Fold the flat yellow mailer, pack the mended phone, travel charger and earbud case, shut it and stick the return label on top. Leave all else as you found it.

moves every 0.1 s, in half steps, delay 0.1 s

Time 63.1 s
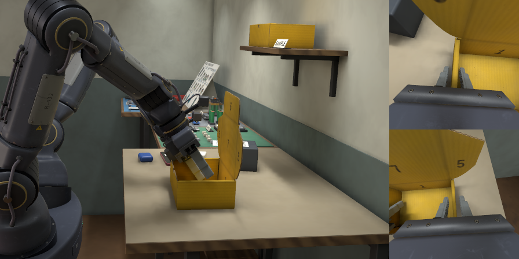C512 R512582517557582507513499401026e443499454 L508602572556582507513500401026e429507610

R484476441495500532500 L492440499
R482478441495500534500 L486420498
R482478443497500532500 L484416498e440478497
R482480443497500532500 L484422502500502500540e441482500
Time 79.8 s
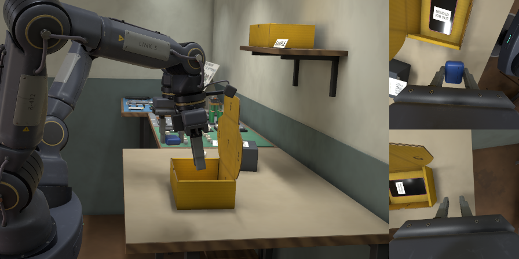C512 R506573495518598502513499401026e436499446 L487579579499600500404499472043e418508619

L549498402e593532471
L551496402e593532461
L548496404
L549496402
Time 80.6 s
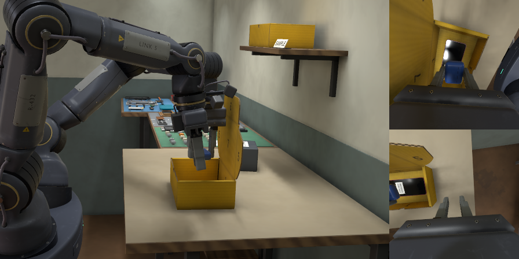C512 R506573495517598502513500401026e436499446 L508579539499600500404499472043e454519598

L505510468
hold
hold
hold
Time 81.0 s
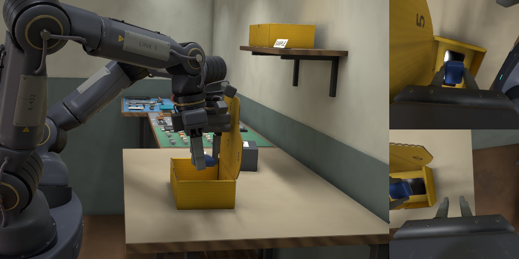C512 R506573495517598502513500401026e436499446 L509581533500600500404500472043e458521592

hold
hold
L498500502
L497498504e503506505
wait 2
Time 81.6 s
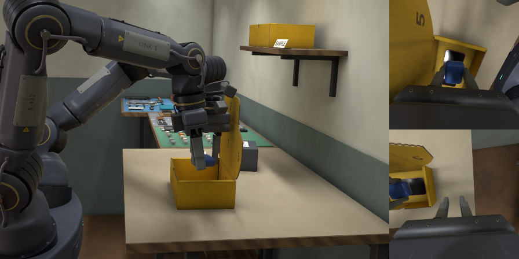C512 R506573495517598502513500401026e436499446 L509581534500600500404500472043e458521593

hold
L498520500
L498544500
L498564500
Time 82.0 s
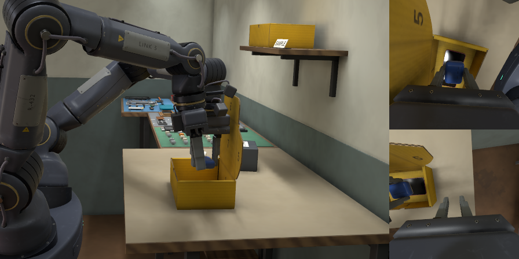C512 R506573495517598502513500401026e436499446 L509584534500600500404500472043e458522593

L498570502
L498564502
L498550500500500500511
L498530500
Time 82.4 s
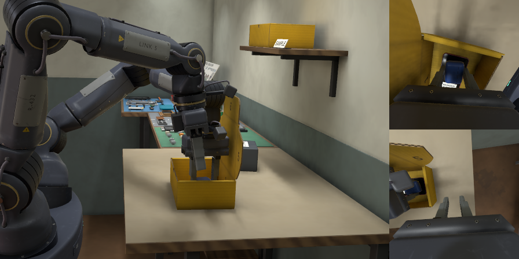C512 R506573495517598502513500401026e436499446 L509597534500600500404500472043e461526594

L498516500
Le503508507
hold
L498498502
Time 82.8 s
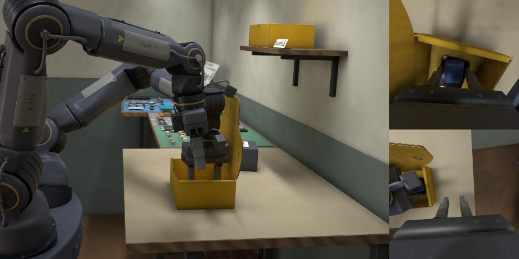C512 R506573495517598502513500401026e436499446 L509601534500600500404500472054e462527594

hold
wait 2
L498472500
L498444502
L497418510
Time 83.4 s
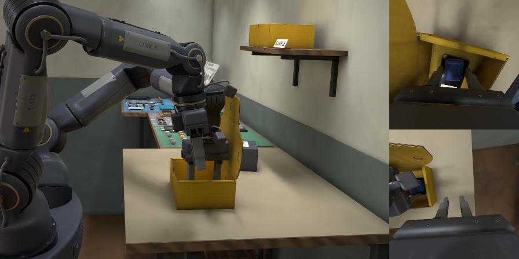C512 R506573495517598502513500401026e436499446 L509597534500600500404499472054e462527594

L496412526500504500510e476476515
L494432558500510500500e468480540
L491460590500516500500e459484561
L487484605500520500500e454488568
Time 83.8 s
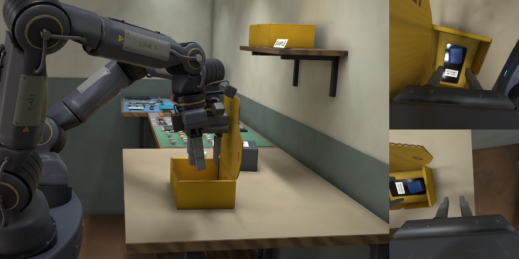C512 R506573495517598502513500401026e436499446 L508583542500600500403500477054e456522598

L486492607500522500500e452492566
L486496607500522500500e450494564
L488496607500520500500e452496556
L488496607500520500500e450498551
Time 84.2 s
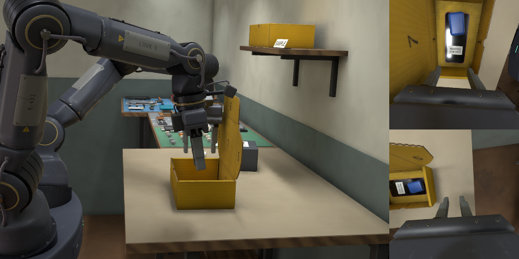C512 R506573495517598502513500401026e436499446 L506581564500600499400500492064e446519612

L486494607500520500500e451500545
L486494609502520500500e452500541
L488494607502520500500e454500538
L488496607500516500500e459502534
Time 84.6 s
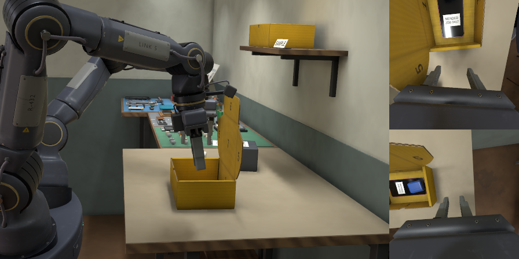C512 R506573495517598502513500401026e436499446 L503580587500600500400500507064e435519621

L488496607500512500500
L495498606
L505498604
L515502605
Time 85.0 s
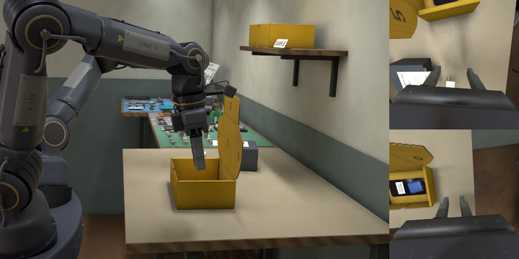C512 R506573495517598502513500401026e436499446 L502580609500600499401500514064e427519628

L524506602
L528516601e523540524
L525524591e525542522
L516538559
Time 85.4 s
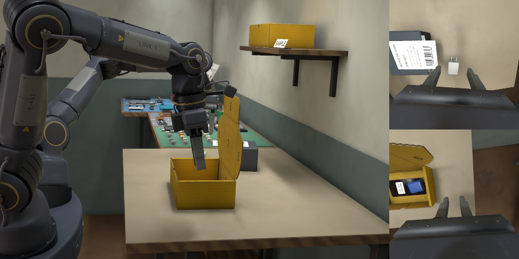C512 R506573495517598502513500401026e436499446 L507582630500600499401500514064e428525632

L506542525
L500528502
hold
hold
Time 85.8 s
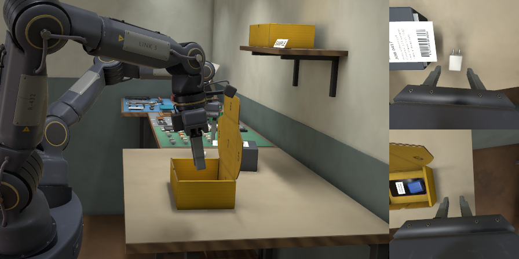C512 R506573495517598502513500401026e436499446 L509589636500600499401500514064e430530635

hold
hold
hold
L499498496
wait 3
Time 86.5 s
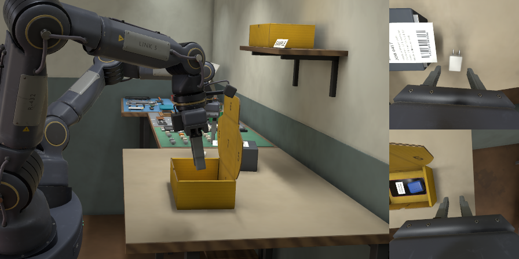C512 R506573495517598502513500401026e436499446 L509589636500600499401500513064e430529635

L496512499
L494530499
L494548499
L494554497
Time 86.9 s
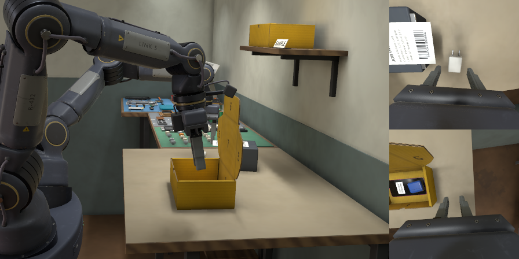C512 R506573495517598502513500401026e436499446 L508592635500600499401500514064e430530635

L496548497
L496538499500500500495
L498524500
L498516500
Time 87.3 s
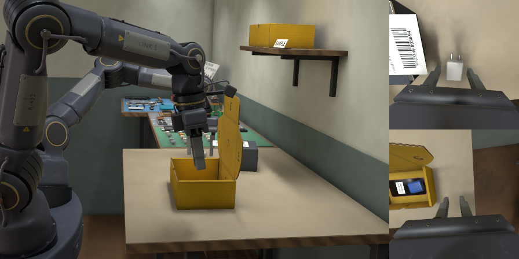C512 R506573495517598502513500401026e436499446 L508602635500600499401500514064e430533637

hold
L498500498500500498495
L498498498
L498498500500500500495e501508504
